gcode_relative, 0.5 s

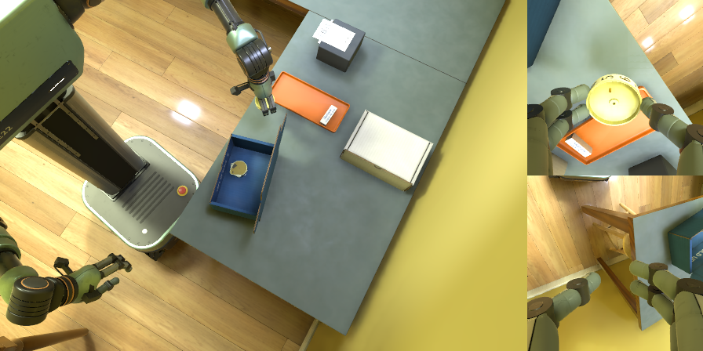R 409 -170 193, 12 42 -90, -6 91 42, 30, tips 0 -24 145, 12 23 147, -12 23 147. L 350 445 105, 5 9 -99, -86 52 0, 51, tips 0 35 145, 12 -34 147, -12 -34 147. Base. Camera 708 29 1198, -18 21 -96, 76 65 -1

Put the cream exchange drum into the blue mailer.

T1 G91 G1 X0.0 Y-0.3 Z-0.1 A0.0 B0.0 C0.0 S29.6
T2 G91 G1 X66.9 Y-102.0 Z26.1 A0.3 B-0.2 C-20.3 S36.5
